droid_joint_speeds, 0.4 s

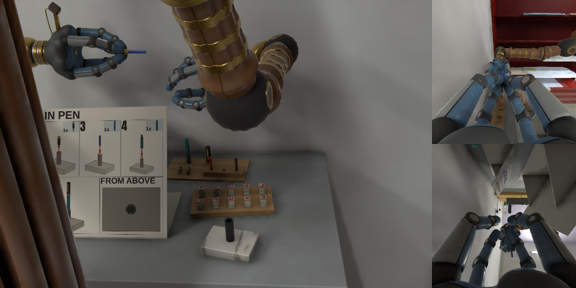R joints 17 23 -15 67 77 -97 -138, 684 -52 254, -7 94 -32, -73 17 66, 30, tips 0 -25 179, 25 0 179, 0 25 179, -25 0 179. L joints 67 28 -79 87 115 -72 48, 644 72 364, 10 -99 -3, -70 -9 71, 5, tips 0 12 179, 14 -1 179, 0 -13 179, -11 -1 179. Torso joints 648. Base. Camera -423 -435 674, 86 23 -45, 22 -97 -7

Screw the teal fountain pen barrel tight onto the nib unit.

[0.05, 0.04, -0.38, 0.33, -0.85, 0.10, 0.35, 0.85, 0.000, 0.000, 0.000, 0.000, 0.000, 0.000, 0.000, 0.000, 0.000, 0.000, 0.000, 0.000, 0.01, -0.03, 0.02, -0.02, 0.05, -0.03, -0.04, 1.00, 0.000, 0.000, 0.000, 0.000, 0.000, 0.000, 0.000, 0.000, 0.000, 0.000, 0.000, 0.000, 0.000, 0.000, 0.000, 0.000]
